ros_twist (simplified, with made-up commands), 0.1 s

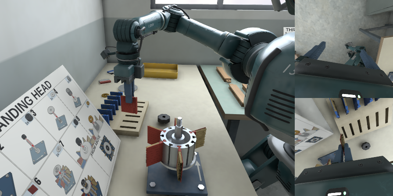R 454 -173 143, -1 0 -100, -41 -91 1, 6. L -4 561 175, -1 0 -100, 84 -54 -1, 110. Base. Camera 472 428 449, -11 -88 -45, -99 12 0

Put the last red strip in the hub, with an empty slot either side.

right_twist: {linear: {x: -0.110, y: 0.160, z: 0.096}, angular: {x: 0.02, y: -0.06, z: -1.97}}
right_gripper: {position: 0.000}
left_twist: {linear: {x: 0.000, y: 0.000, z: 0.000}, angular: {x: 0.00, y: 0.00, z: 0.00}}
left_gripper: {position: 0.110}
cmd_vel: {linear: {x: 0.000, y: 0.000}, angular: {z: 0.00}}
